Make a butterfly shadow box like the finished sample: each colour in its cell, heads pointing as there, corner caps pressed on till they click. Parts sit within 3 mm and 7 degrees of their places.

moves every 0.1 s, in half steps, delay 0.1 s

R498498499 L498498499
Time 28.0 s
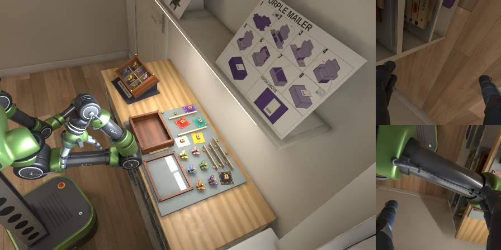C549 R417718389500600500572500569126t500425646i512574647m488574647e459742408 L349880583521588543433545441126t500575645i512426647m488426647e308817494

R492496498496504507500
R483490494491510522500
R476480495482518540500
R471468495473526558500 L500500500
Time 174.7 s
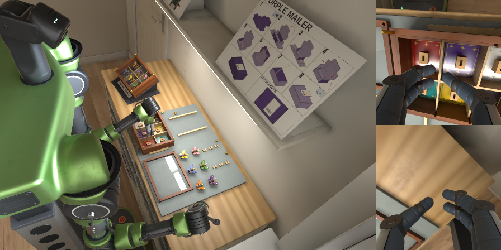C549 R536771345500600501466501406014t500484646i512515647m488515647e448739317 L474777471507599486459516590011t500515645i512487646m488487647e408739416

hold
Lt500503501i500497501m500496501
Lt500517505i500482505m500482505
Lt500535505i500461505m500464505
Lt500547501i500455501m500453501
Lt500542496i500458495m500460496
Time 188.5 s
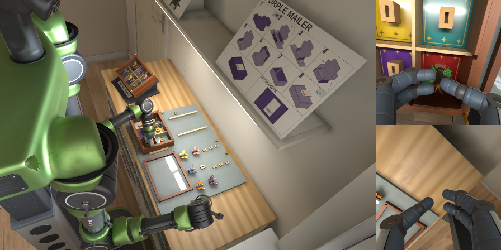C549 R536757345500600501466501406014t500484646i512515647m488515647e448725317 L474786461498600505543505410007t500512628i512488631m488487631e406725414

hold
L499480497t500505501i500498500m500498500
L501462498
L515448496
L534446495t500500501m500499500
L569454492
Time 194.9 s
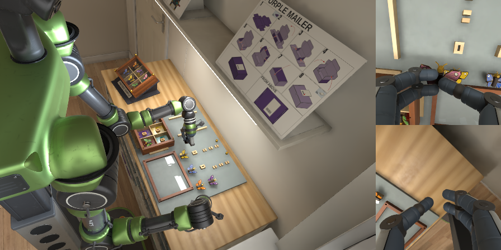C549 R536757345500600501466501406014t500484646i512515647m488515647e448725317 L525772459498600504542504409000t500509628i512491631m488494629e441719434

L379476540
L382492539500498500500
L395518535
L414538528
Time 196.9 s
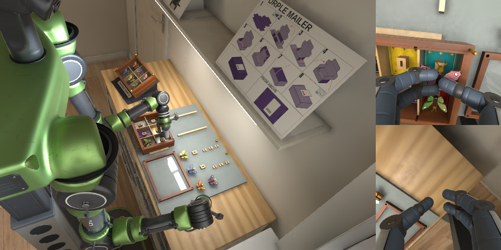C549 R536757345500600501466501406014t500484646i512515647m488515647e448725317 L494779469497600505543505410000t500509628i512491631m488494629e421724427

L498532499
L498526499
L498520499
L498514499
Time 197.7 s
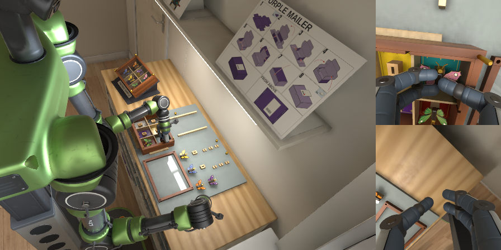C549 R536757345500600501466501406014t500484646i512515647m488515647e448725317 L494786470497600505543506410000t500508628i512490631m488494629e422724428

Lt500498500i500504498
Lt500499500i500501499
Lt500501500i500499500m500499500
Lt500503500i500498500m500498500
Lt500504500i500497500m500496500
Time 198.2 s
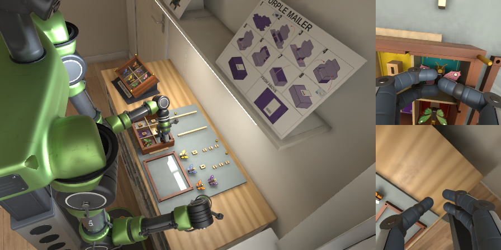C549 R536757345500600501466501406014t500484646i512515647m488515647e448725317 L494786470497600505543506410000t500508628i512490631m488494629e422724428

Li500497500
Lt500504501
hold
Lt500504502
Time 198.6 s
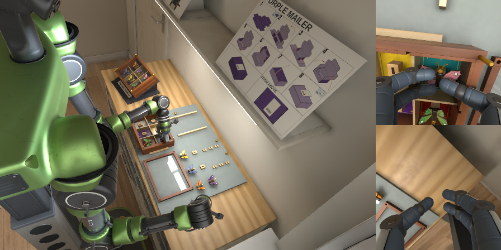C549 R536757346500600501466501406014t500484646i512515647m488515647e448725317 L494786470497600505543506410005t500511627i512487631m488490629e422724428

hold
Lt500504502
hold
Lt500504502
hold
Lt500504502
L499490497t500507503i500498500m500496501
L499472497t500509503
L505454491t500508503i500499499m500496501
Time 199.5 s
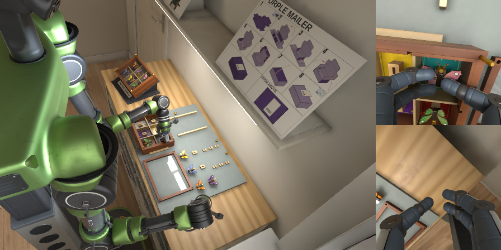C549 R536757346500600501466501406014t500484646i512515647m488515647e448725317 L494786470497600505543505410008t500513628i512486631m488490629e422724428

L513442484t500501501
L533442465t500497500m500498501
L559448445t500496499
L583462423
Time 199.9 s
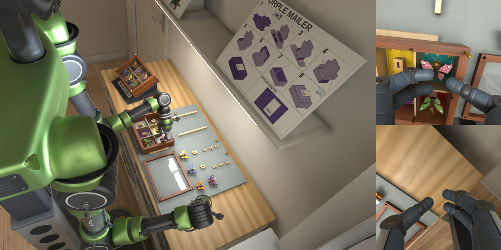C549 R536757345500600501466501406014t500484646i512515647m488515647e448725317 L496777467497600505543506410016t500519630i512485630m488486630e422724427

L597476410498502499500
L602488404
L602498404
L604504405
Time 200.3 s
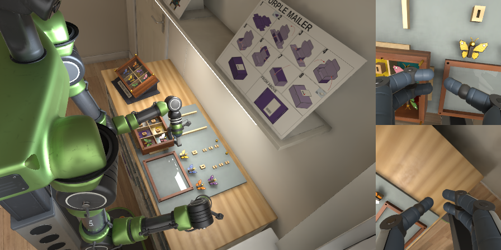C549 R536757345500600501466501406014t500484646i512515647m488515647e448725317 L511773454497600505543506410014t500516630i512485630m488485631e429723428

L602508404499502497500
L602510404497502496500
L602514404
L601516406
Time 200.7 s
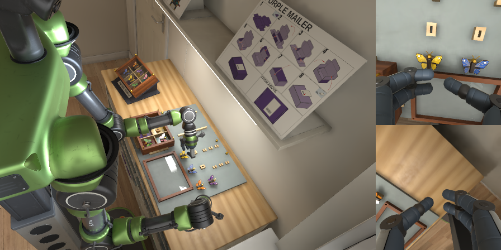C549 R536757345500600501466501406014t500484646i512515647m488515647e448725317 L529774438497600505542506409014t500516630i512485630m488485631e440720427

L601520406499502497500
L601522406
L600524407499502497500
L589524417
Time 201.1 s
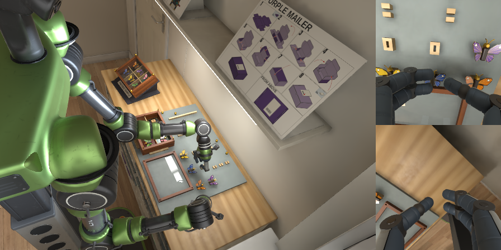C549 R536757345500600501466501406014t500484646i512515647m488515647e448725317 L547777422497600504541505409014t500516630i512485630m488485631e455714424

L572524433497502496500
L548518455
L525510477
hold
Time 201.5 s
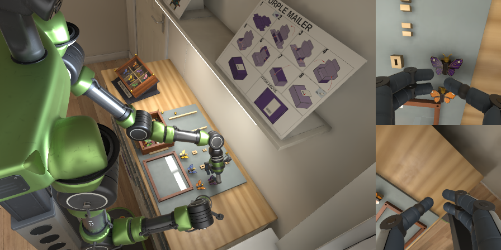C549 R536757345500600501466501406014t500484646i512515647m488515647e448725317 L560782409498600503541504409014t500516630i512485630m488485631e470704420

hold
hold
L497498501500500500500
L497498501
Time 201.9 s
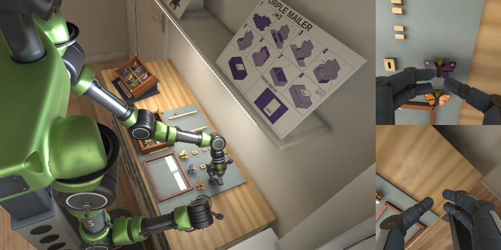C549 R536757345500600501466501406014t500484646i512515647m488515647e448725317 L562782408499600503540503409014t500516630i512485630m488485631e472703420

L497500501
L494512499500496500500
L492526498500494500500
L492534498
L496534500
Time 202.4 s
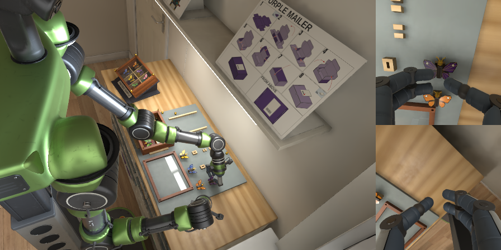C549 R536757345500600501466501406014t500484646i512515647m488515647e448725317 L561784408498600503542504409014t500516630i512485630m488485631e472703420

L497530501
L497526501
L497518501
L497508501
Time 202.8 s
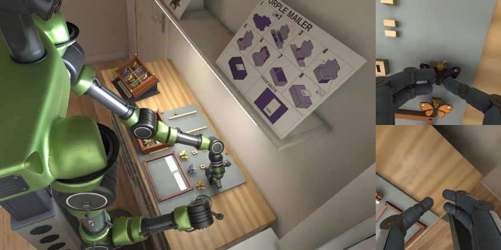C549 R536757345500600501466501406014t500484646i512515647m488515647e448725317 L561790408498600503543504410014t500516630i512485630m488485631e474700420

hold
Li500499501
Lt500502501
Lt500503502
Lt500497502i500504501m500505501
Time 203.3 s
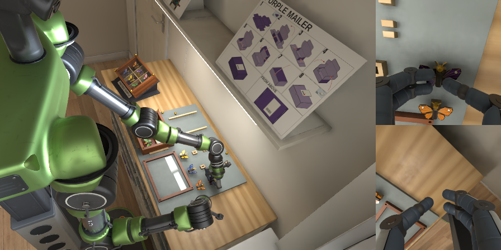C549 R536757345500600501466501406014t500484646i512515647m488515647e448725317 L561790408499600503543503410012t500515628i512486630m488485630e475700420

Lt500497501m500505500
Lt500496501i500504501
Lt500496501i500505500m500505500
Lt500501501i500502500m500505500
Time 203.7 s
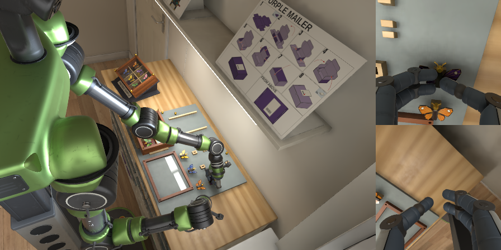C549 R536757345500600501466501406014t500484646i512515647m488515647e448725317 L561790408499600503543503410003t500510629i512490630m488490630e475700420

Lt500500499i500501500m500501500
Lt500497498i500502498m500501498
Lm500501498
L494500499
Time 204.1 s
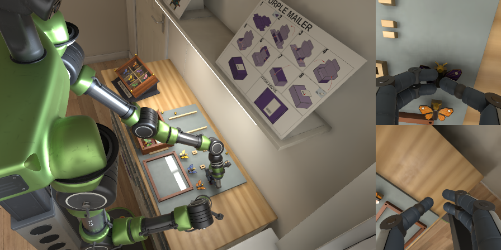C549 R536757345500600501466501406014t500484646i512515647m488515647e448725317 L561790408499600503543503410003t500510628i512490630m488490630e475700420

L494494499m500502499
L494490499
L496486500
L497486501t500498499i500503499m500503499
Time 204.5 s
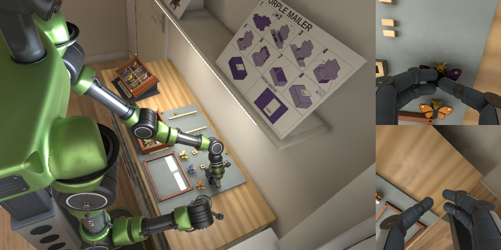C549 R536757345500600501466501406014t500484646i512515647m488515647e448725317 L561790408498600503543504410001t500509628i512490630m488490630e474701420

hold
hold
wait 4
L495498502
hold
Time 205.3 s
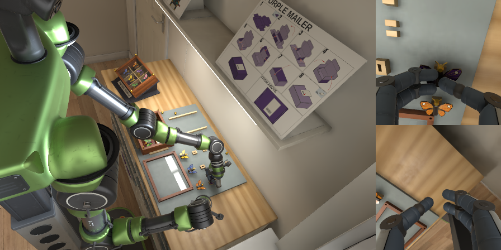C549 R536757345500600501466501406014t500484646i512515647m488515647e448725317 L561789408498600503543504410001t500509629i512491630m488491630e473701420

hold
hold
L497488501
L496478503500502500500
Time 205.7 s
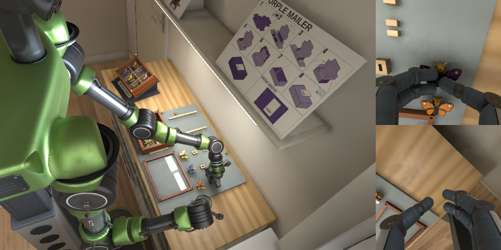C549 R536757345500600501466501406014t500484646i512515647m488515647e448725317 L561788408498600503543504410001t500509629i512491630m488491630e473702420

L487466513500512500500t500497498
L471458526500528500500
L452456545500552500500
L438456561500570500500
